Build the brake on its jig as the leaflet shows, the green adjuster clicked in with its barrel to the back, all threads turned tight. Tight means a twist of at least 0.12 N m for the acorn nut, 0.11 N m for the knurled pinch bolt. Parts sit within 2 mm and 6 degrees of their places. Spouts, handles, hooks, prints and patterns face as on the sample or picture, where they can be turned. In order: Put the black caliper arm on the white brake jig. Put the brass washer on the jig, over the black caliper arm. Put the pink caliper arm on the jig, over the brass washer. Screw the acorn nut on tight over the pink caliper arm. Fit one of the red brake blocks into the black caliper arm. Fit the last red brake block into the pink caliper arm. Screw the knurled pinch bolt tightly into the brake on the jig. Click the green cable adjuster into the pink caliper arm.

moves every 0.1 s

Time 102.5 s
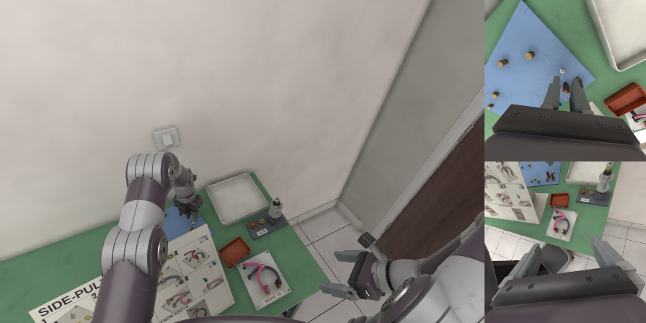C546 R557663306445575536562508578094e577552276 L449709377501600498595499468022e450597333

L495517503
L499512501
L501508500
L501505499
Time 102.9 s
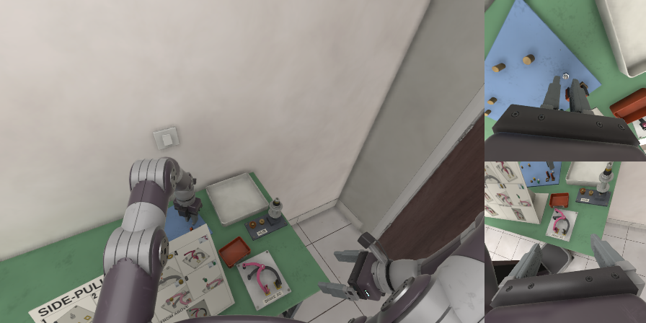C546 R557663306445575536562508578094e577552276 L448714377500600498595499468022e450603334

L500503499
hold
L500499500
hold
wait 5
